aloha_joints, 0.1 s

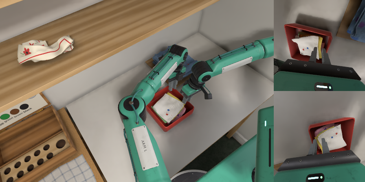R joints 102 51 -109 125 92 -67 71, 472 -170 102, 4 19 -98, -4 98 19, 17. L joints 88 -13 -90 57 93 -102 -107, 575 -161 105, -17 18 -97, 4 -98 -19, 17. Torso joints 549. Base. Camera 134 279 938, 52 -26 -81, -53 -84 -7
[1.530, -0.221, -1.577, 0.988, 1.628, -1.775, -1.864, 0.16, 1.785, 0.886, -1.895, 2.182, 1.603, -1.169, 1.231, 0.16, 0.549, 0.000, 0.000, 0.000]

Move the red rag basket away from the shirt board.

[1.530, -0.175, -1.544, 1.045, 1.638, -1.751, -1.848, 0.13, 1.814, 0.840, -1.892, 2.182, 1.604, -1.227, 1.276, 0.13, 0.549, 0.000, 0.000, 0.000]
